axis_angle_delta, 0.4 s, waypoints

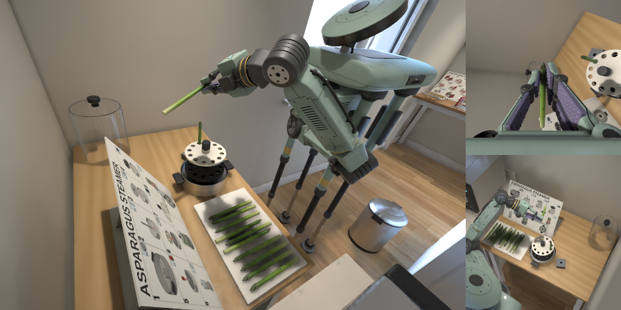R 692 21 1235, 23 -86 -45, -45 32 -83, 10. Base. Camera 925 543 1423, -45 -67 -59, -87 47 12

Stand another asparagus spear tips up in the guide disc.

position: 0.3 -4.8 -0.7; rotation: -0.54 0.78 0.32 46.1; gripper: 0.8
base: 0.0 0.0 0.0
